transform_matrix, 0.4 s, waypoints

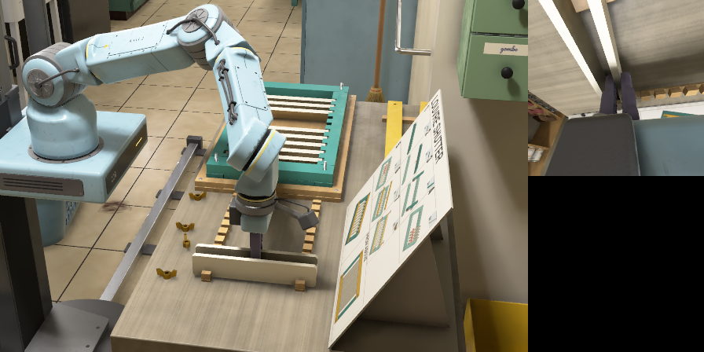R 565 -394 44, 0 0 -100, 0 100 0, 7. Base. Camera 752 -1459 773, -14 87 -47, 99 16 0
matrix: -1.000 0.003 -0.003 0.565 0.003 1.000 -0.002 -0.394 0.003 -0.002 -1.000 0.044; gripper: 0.007
base: 0.000 0.000 0.000

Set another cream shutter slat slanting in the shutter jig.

matrix: -1.000 0.004 0.001 0.563 0.004 1.000 0.007 -0.371 -0.001 0.007 -1.000 0.100; gripper: 0.001
